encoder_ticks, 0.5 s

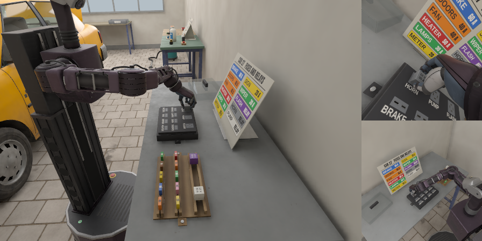R joints 91 3 -102 93 52 -70 84, 498 143 58, 1 1 -100, 96 29 1, 21, tips 13 22 104, 18 56 105, 5 56 104, -9 36 47, -19 35 43. Torso joints 617. Base. Camera 699 -754 526, -22 83 -51, 97 24 -2
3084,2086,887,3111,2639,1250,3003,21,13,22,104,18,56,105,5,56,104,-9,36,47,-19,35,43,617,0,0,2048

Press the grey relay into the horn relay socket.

3090,2088,896,3116,2654,1238,2996,31,13,16,104,17,61,105,6,61,104,-9,36,47,-18,35,43,616,0,0,2048
